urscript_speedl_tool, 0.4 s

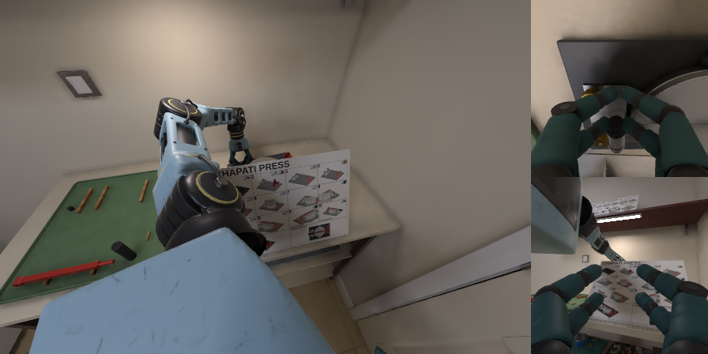R 190 442 -32, -45 -50 74, 87 -6 50, 36, tips 19 -26 131, 19 26 131, -19 26 131, -19 -27 131. L -109 547 608, 7 97 -21, 96 0 29, 3, tips 19 9 131, 19 -10 131, -19 -17 128, -19 10 127. Base. Head 63 46. Camera 1412, 0 72 70, 100 0 0

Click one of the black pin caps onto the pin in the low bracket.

speedl(in_tool([0.000, 0.000, 0.000, 0.00, 0.00, 0.00]), a=5) # right
rq_move(171) # right
set_thumb([0.000, 0.000, 0.000]) # right
set_index([0.000, 0.000, 0.000]) # right
set_middle([0.000, 0.000, 0.000]) # right
set_ring([0.000, 0.000, 0.000]) # right
speedl(in_tool([0.000, 0.000, 0.000, 0.00, 0.00, 0.00]), a=5) # left
rq_move(204) # left
set_thumb([0.000, 0.034, 0.000]) # left
set_index([0.000, -0.030, 0.000]) # left
set_middle([0.000, -0.045, 0.011]) # left
set_ring([0.000, 0.045, 0.011]) # left
set_base([0.000, 0.000, 0.000])
set_head([0.00, 0.00])
